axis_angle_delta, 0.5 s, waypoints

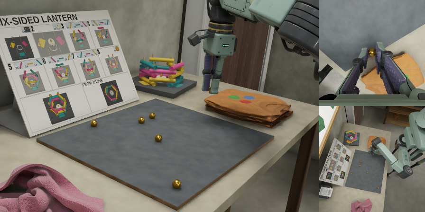R 531 47 115, 0 0 -100, 63 -78 0, 15. Base. Camera 312 1091 415, 31 -89 -33, -93 -36 8

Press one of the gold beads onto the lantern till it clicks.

position: 11.9 -14.1 2.8; rotation: -0.16 0.06 0.99 2.8; gripper: 0.0
